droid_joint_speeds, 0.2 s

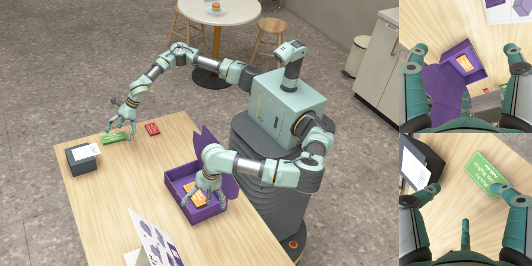R joints 99 62 -112 88 -116 57 16, 615 -441 889, 50 1 -87, -87 -1 -50, 103, tips 0 -59 147, 51 30 146, -52 30 146. L joints 115 38 -107 89 -91 96 17, 532 177 1033, 0 -21 -98, 100 -4 0, 142, tips 0 82 146, 71 -41 147, -71 -41 146. Torso joints 317. Base. Camera 1046 906 2127, -41 -62 -67, -85 52 4

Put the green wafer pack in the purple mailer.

[-0.07, -0.13, -0.07, -0.56, 0.11, -0.07, 0.14, 0.28, 0.000, 0.000, 0.000, 0.000, 0.000, 0.000, 0.000, 0.000, 0.000, -0.01, 0.00, 0.00, 0.01, 0.00, -0.01, 0.01, 0.00, 0.000, 0.000, 0.000, 0.000, 0.000, 0.000, 0.000, 0.000, 0.000, 0.006, 0.000, 0.000, 0.00]
